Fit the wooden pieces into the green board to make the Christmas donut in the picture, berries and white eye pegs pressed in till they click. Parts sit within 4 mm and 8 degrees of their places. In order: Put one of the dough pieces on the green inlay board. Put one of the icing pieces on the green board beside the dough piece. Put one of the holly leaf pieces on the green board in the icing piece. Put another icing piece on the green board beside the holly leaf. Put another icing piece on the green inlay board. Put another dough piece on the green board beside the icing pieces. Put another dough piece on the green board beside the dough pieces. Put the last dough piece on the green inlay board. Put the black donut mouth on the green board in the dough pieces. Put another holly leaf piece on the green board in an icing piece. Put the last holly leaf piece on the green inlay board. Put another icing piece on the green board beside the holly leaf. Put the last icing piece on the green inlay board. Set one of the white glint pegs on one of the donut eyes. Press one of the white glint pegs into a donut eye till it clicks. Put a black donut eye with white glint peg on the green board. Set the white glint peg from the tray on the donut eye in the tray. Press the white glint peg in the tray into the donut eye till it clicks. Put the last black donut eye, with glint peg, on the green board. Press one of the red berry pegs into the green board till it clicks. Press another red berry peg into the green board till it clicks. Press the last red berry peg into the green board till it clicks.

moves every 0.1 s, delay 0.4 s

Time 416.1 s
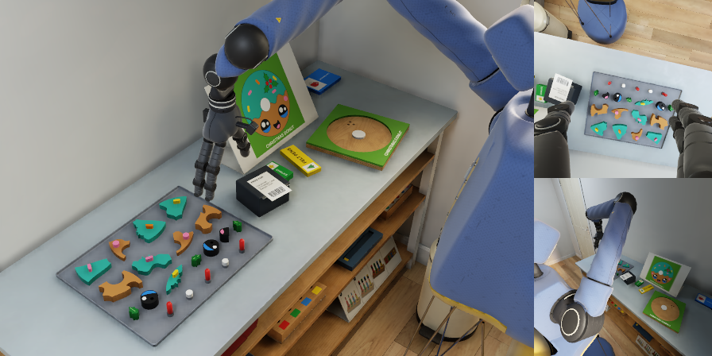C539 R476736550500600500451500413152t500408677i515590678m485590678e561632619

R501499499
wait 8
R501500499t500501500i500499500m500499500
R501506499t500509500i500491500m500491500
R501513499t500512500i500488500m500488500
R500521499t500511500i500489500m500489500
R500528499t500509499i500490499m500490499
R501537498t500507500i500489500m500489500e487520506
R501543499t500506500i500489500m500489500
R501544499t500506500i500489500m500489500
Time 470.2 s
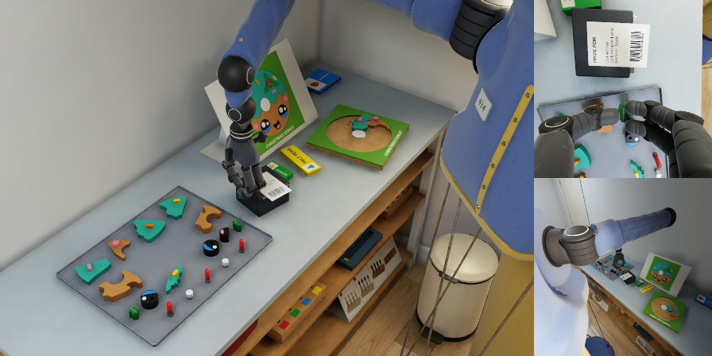C539 R488787598500600499563499422007t500484660i515512660m485515660e534654688

R539498551
R539499552500501499500
R538499550
R538499550e578516521
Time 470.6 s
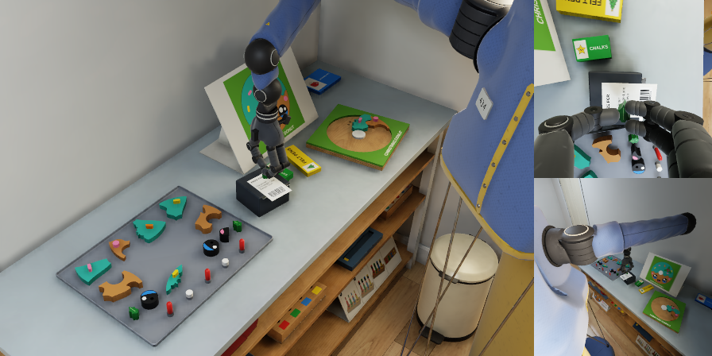C539 R505787621500600499562500422007t500483660i515512660m485515660e561659706

R538498550e580518517
R538499549e578518511
R539499551501501500500t500504497e578515506
R538499551t500505497i500498499m500495497e575514501
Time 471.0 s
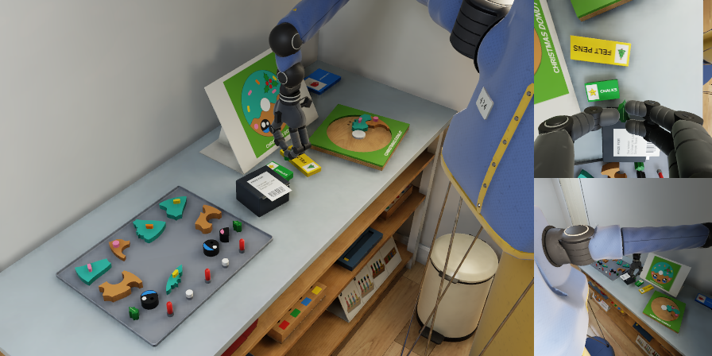C539 R521787642500600498562499421007t500483660i515512660m485515660e593664718

R540499553e575512497
R540499553e570510493
R539499552e566505491
R538499552501501500500e560502489
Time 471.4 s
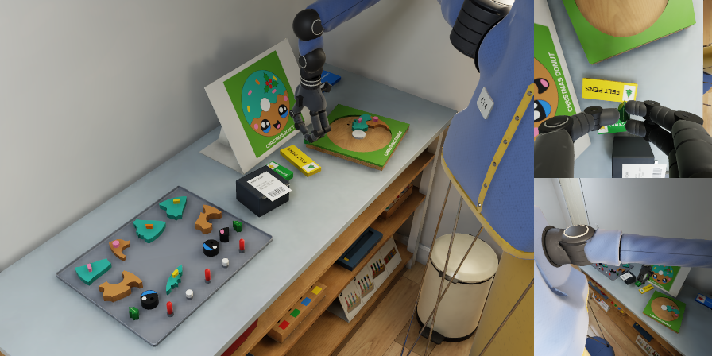C539 R537787664500600498561498421007t500483659i515512660m485515660e627671720

R539500552e554502487
R539502552e550502486
R539506552e542498487
R535510547e535500488
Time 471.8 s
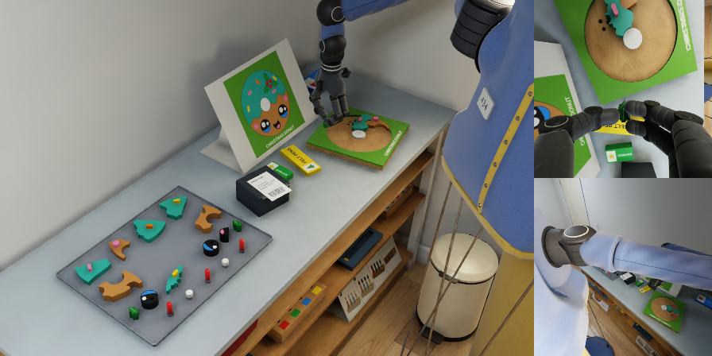C539 R553788686500600498561499421007t500484659i515512660m485515660e656674717

R531515542
R523519531e510490497
R516523522e499485502
R508520512e495491503
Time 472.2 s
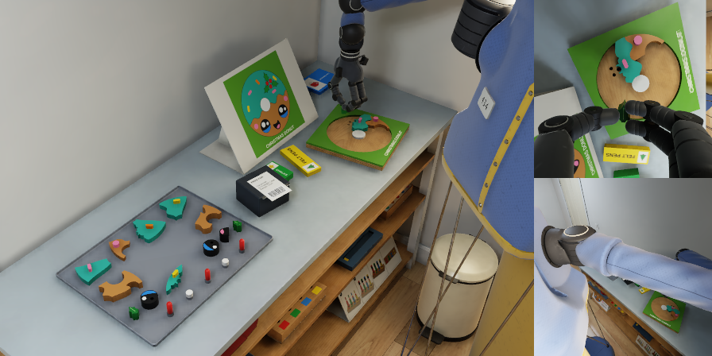C539 R570790708500600498561498421007t500484659i515512660m485515660e675674711

R504516505e497503501
R501508500e499506500
Rt500503498i500499499e497503501
R499499499501501500500
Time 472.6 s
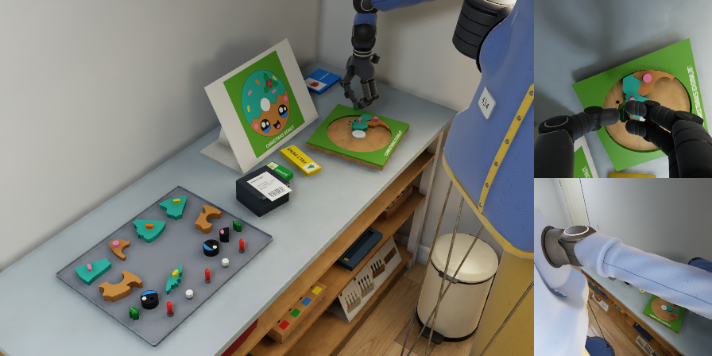C539 R579798721501600498561498421007t500484659i515512660m485515660e677670710

hold
Rt500504498m500496498
hold
R500498498
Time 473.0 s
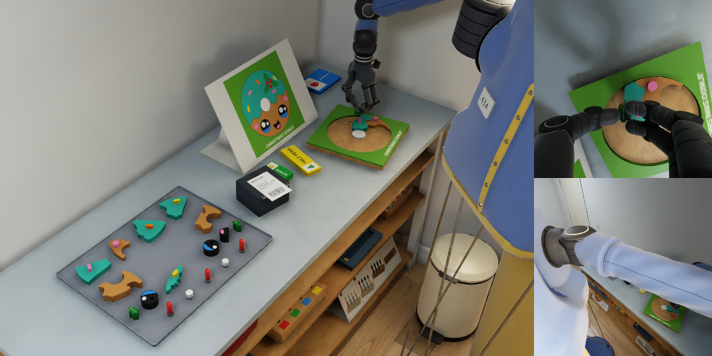C539 R580802722500600499561499420007t500483659i515512660m485515660e677671710

hold
hold
hold
R499499499
hold
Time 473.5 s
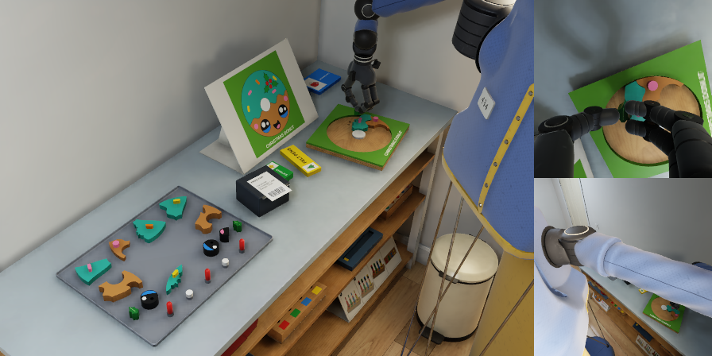C539 R580802722500600499560499420007t500483660i515512660m485514660e677671710

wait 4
R498499498
Ri500500501
hold
R499498499
Ri500498499
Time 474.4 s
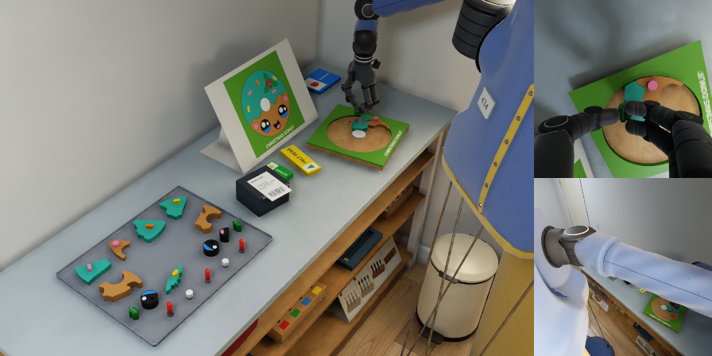C539 R580802722500600499560499420007t500483660i515512660m485514660e677671710

Rt500502499i500499499m500497499
R500499499
Rt500503498
Rt500504498i500499499m500496498
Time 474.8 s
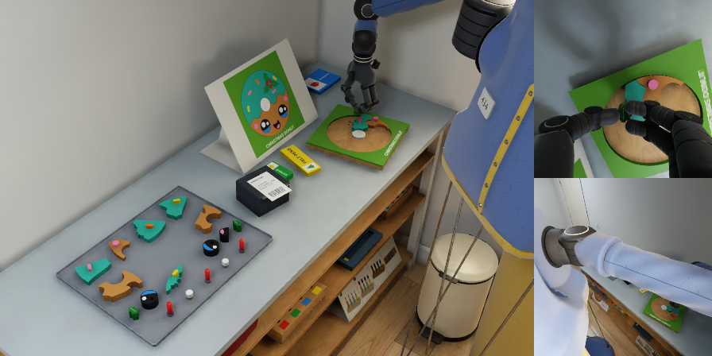C539 R579802721500600499560499420007t500483660i515512661m485515660e677671710

hold
hold
R500503499500501500500
R499507498500502500500
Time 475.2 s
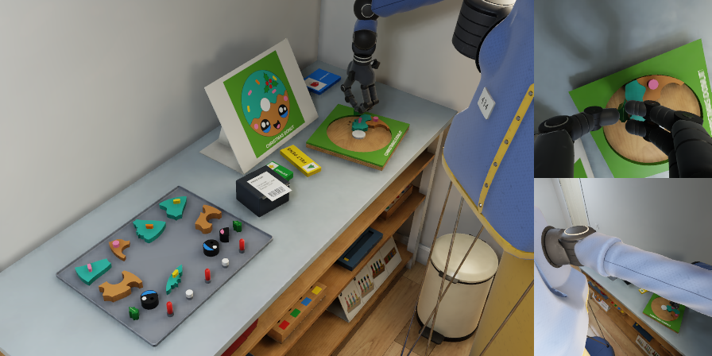C539 R579802722500600499560499420007t500483660i515512660m485515660e677671710

R499508498500502500500
R500507499
R500505499
R500504499
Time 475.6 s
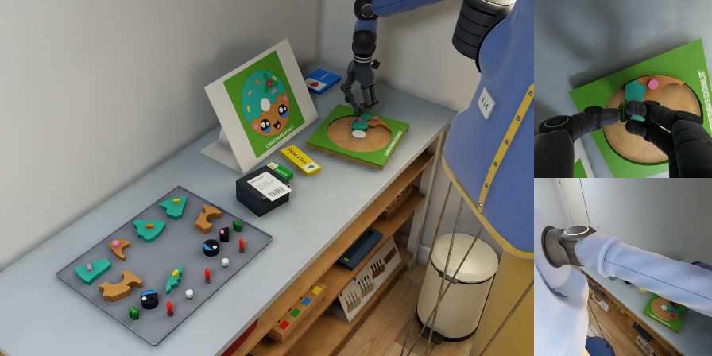C539 R579803722500600499559499419007t500483660i515512660m485515660e676671710

Re498507500
hold
hold
R499502499
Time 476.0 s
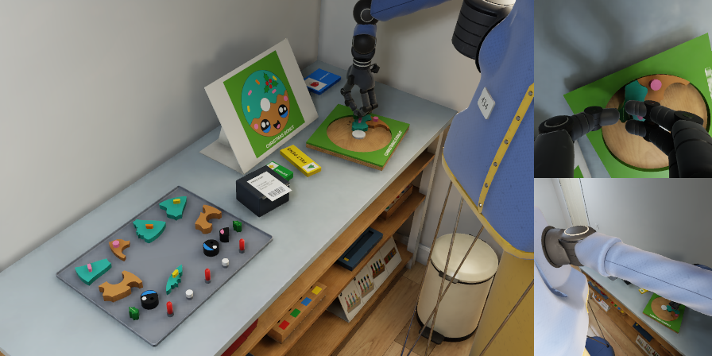C539 R579806721500600499558499419007t500483660i515512660m485515660e675672711

R499505499
R500505498
R501502498
R501500498
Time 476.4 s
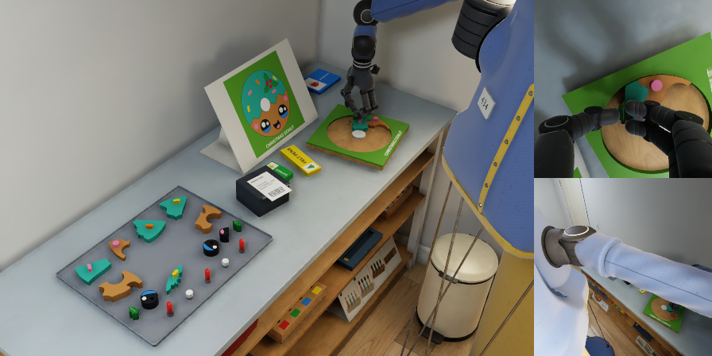C539 R579807721500600499558499419007t500483660i515512660m485515660e676673710

hold
hold
Rt500503498m500497498
Rt500501500i500499500m500499500
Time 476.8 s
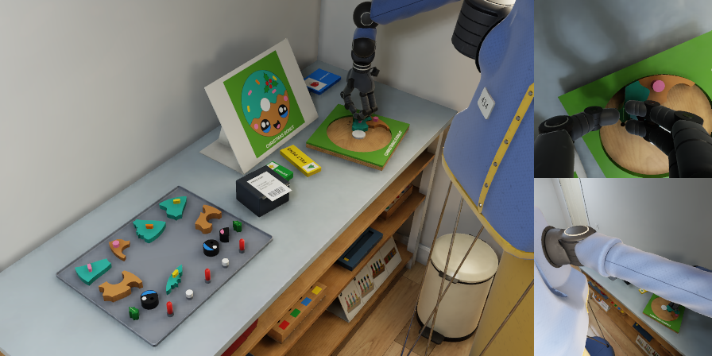C539 R580809721500600499558499419007t500483660i515512660m485515660e675674710

Rt500499500i500501500m500501500
Rt500498500i500503500m500502500
Rt500496500i500504500m500504500
Rt500498500i500505500m500502500
Rt500499499
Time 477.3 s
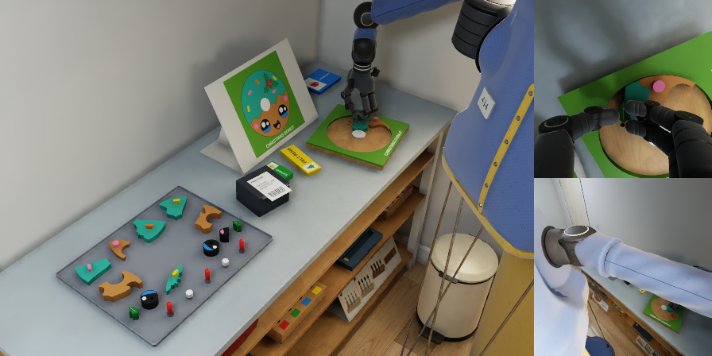C539 R580809721500600499558499419007t500483660i515512660m485515660e675674710

hold
hold
R500494499
R499487498t500501500
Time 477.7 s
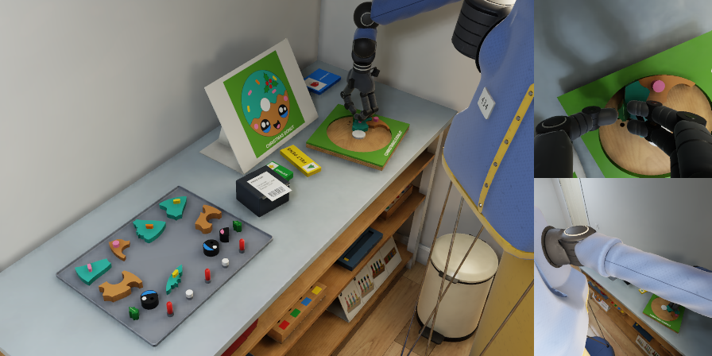C539 R580809721500600499558499419014t500480660i515516660m485518660e675674710

R498480496
R495475492t500496500i500504500m500504500e501497500
R487473482t500492500i500508500m500507500
R479475470500503500500i500507500m500507500
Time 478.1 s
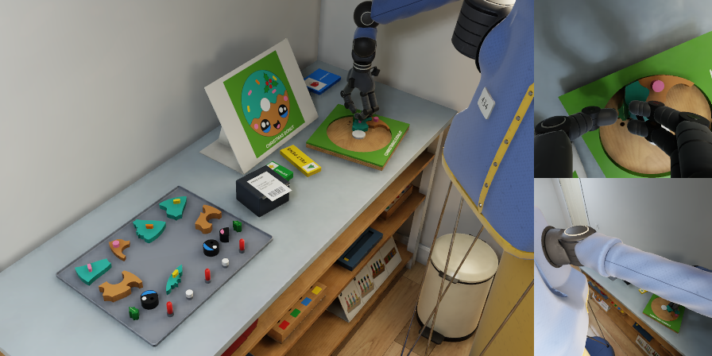C539 R580807721500600499558499419014t500481659i515517660m485518660e676672710

R470479459500512499500e474501510
R464484451499521499500e467509511
R461490447499523499500e457509513
R460494445499522499500e450506514
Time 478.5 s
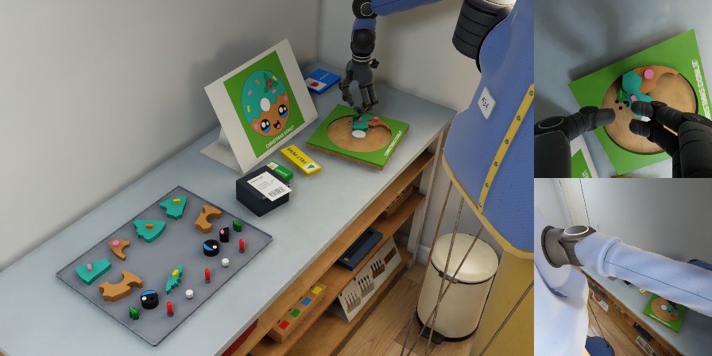C539 R575797714500600500557500418026t500475659i515523660m485523660e675670711

R460497444499520500500e445504513
R460498444499519500500e440503511
R461498444499519500500e435499509
R461498444499519500500e432496507
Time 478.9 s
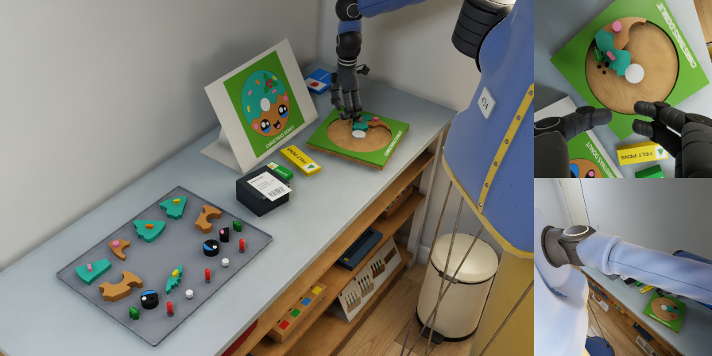C539 R559792693500600499529499404029t500473659i515525660m485525660e659673716

R462499444499519500500e428494503
R461498445499518500500e426490500
R462498447499518500500e424487495
R465499450499517500500
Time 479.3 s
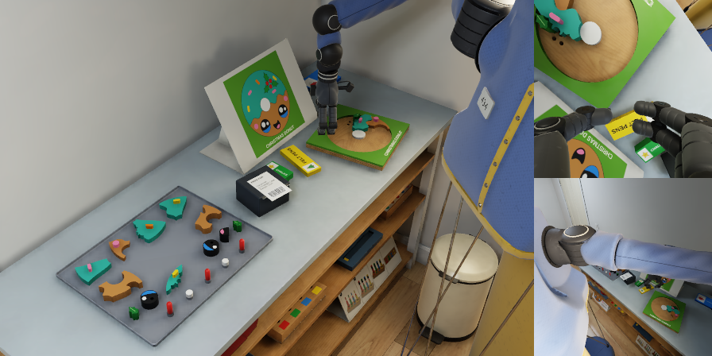C539 R543792671500600499502499400029t500473659i515525660m485525660e632672720

R465498450499517500500
R467498450499517500500
R466498449499517501500
R466498448499517501500
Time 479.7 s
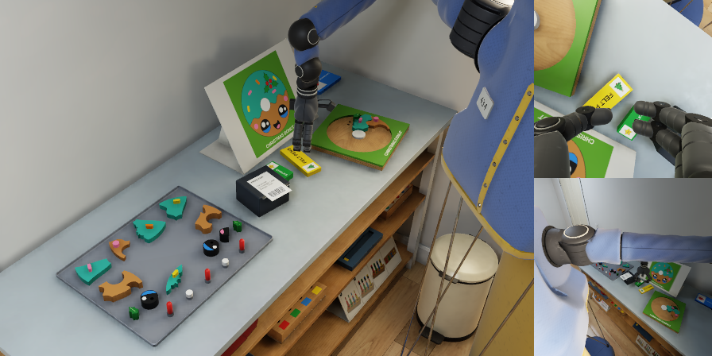C539 R526792649500600499476499403029t500473659i515525660m485525660e598666718

R464498448499517501500e433486468
R463498447499518500500e433486463
R463498446499518500500e438489461
R463498445499518501500e442495458
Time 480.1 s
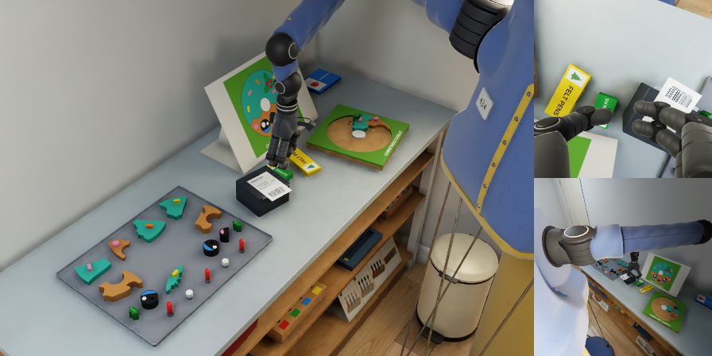C539 R511792627499600499452499412029t500473659i515525660m485525660e565659708

R463498445499518501500e446496456
R462498445499518501500e450497455
R462498446499518501500e453500452
R462498445499518501500e457501452
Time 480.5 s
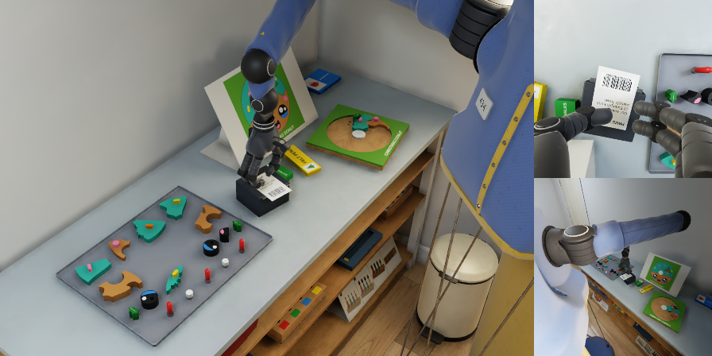C539 R494792605499600499431499427029t500473659i515525660m485525660e537654691

R462497445499518501500
R463499446500518501500
R463499446500519501500e466507448
R463499446500519501500e469506448
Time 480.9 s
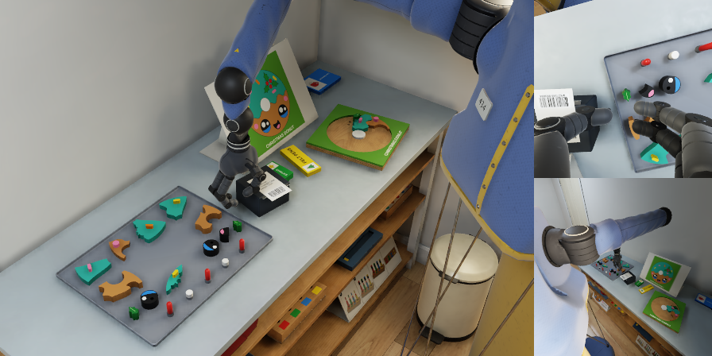C539 R477792582498600499414498448029t500473659i515525660m485525660e515653670

R462501445499520501500e472509447
R463504446500522502500
R466511449500521502500
R469516454500517501500
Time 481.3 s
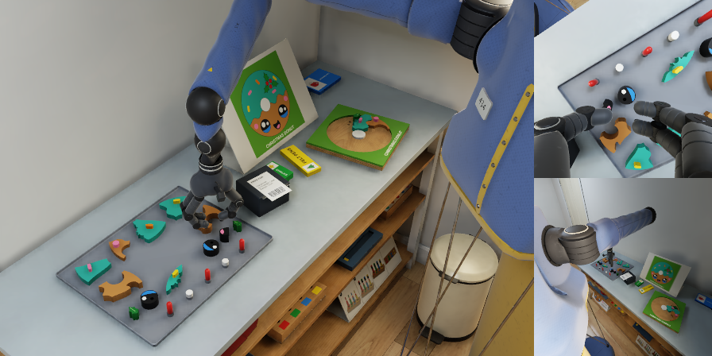C539 R461792560498600500403498474029t500473659i515525660m485525660e500655647

R475522463500511501500e487521457
R483525475e491519466
R491524486e496517480
R497519495
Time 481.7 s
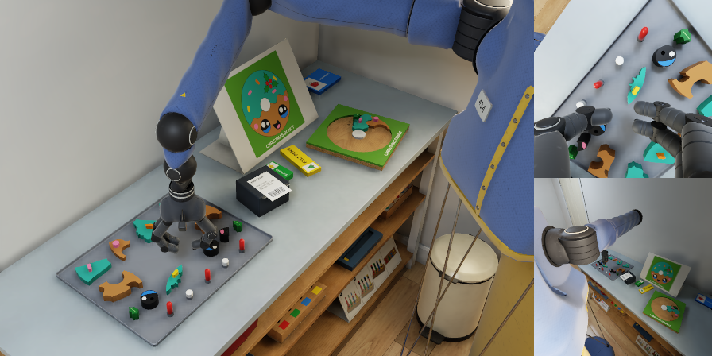C539 R445797538498600500400498503029t500473659i515525660m485525660e490662624

R500511499
R501504499
hold
hold
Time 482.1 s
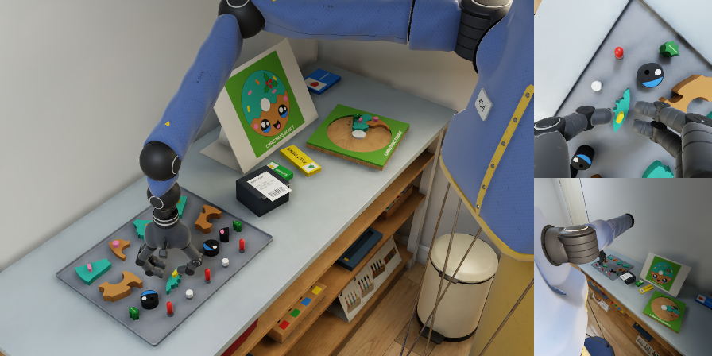C539 R440807531497600501400497507029t500473659i515525660m485525660e488668614

R501498500
hold
hold
R503498500
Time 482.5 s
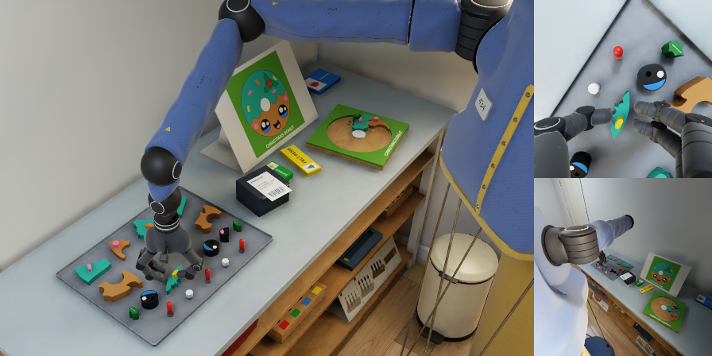C539 R440808531497600500400497507029t500473659i515525660m485525660e487669613

R503498501
hold
hold
hold
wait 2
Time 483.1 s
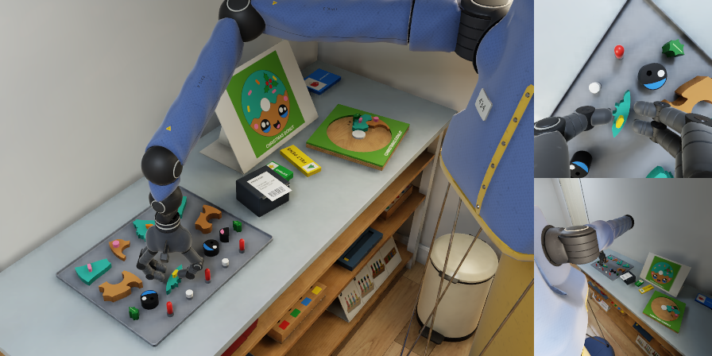C539 R440808531497600500400497507029t500473659i515525660m485525660e488669614

hold
hold
hold
R502499498
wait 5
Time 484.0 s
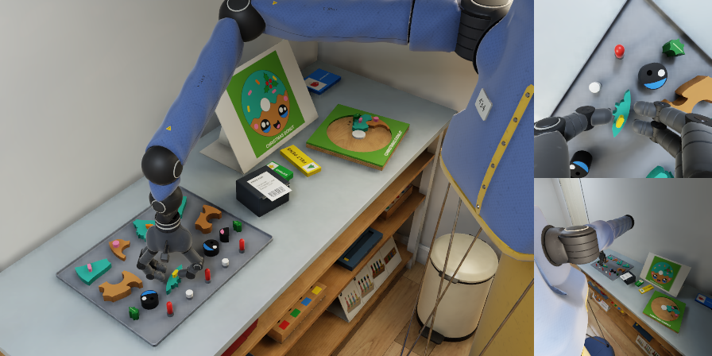C539 R440808531497600500400497507029t500473659i515525660m485525660e488669614

hold
R500503499
R500507498
R501510498
R501509498
R501508499
R501507500e502513501
R501504500
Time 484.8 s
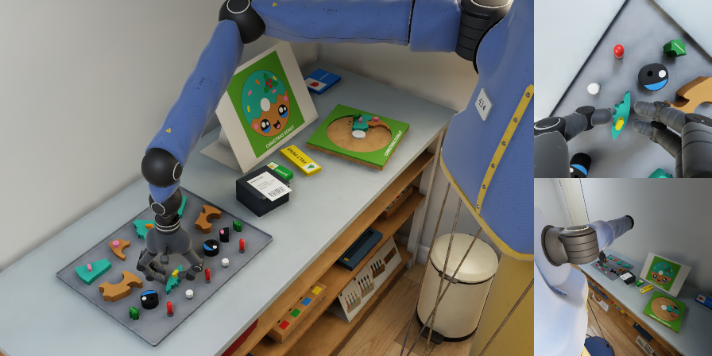C539 R440811531497600500400497507029t500473659i515525660m485525660e488671613

hold
hold
Rt500506500i500495500m500496500
Rm500495500
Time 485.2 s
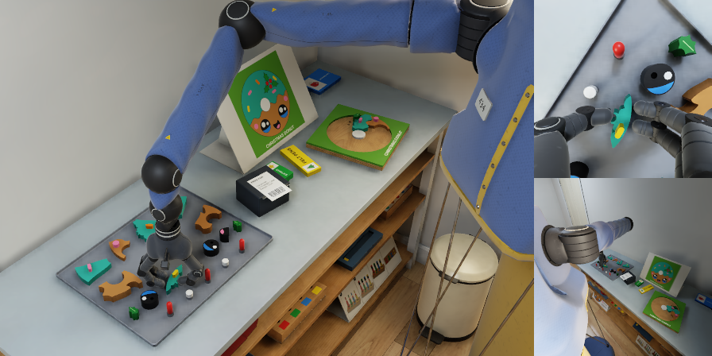C539 R440815531497600501400497507029t500473659i515525660m485525660e488675613

Rt500506500i500495500m500495500
Ri500495500m500495500
Rt500498500i500499500m500495500
Rt500500499i500498499m500498499
